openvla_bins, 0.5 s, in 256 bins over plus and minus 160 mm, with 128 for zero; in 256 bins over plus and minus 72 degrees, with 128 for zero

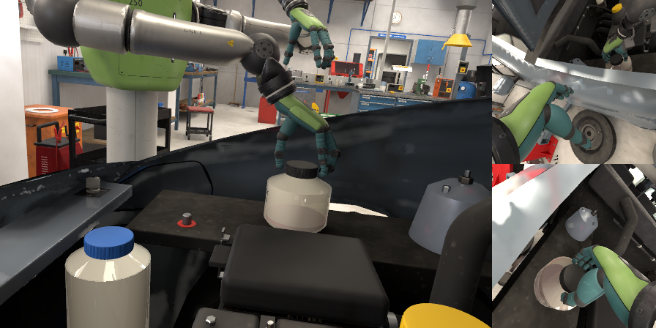R 108 3 721, -11 96 24, 98 14 -12, 67, tips 15 5 124, 21 87 125, 3 88 125, -13 88 122, -26 87 110. L 146 -262 962, -9 96 26, -64 -25 72, 96, tips 15 12 123, 21 -106 124, 4 -106 125, -13 -107 122, -28 -104 102. Camera 1128, 9 -96 -26

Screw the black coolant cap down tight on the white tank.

125 128 128 135 63 111 178 128 128 128 128 128 128 128 128 128 128 128 128 128 128 128 128 128 128 128 128 128 255 128 128 128 128 128 128 128 128 128 128 128 128 128 128 128
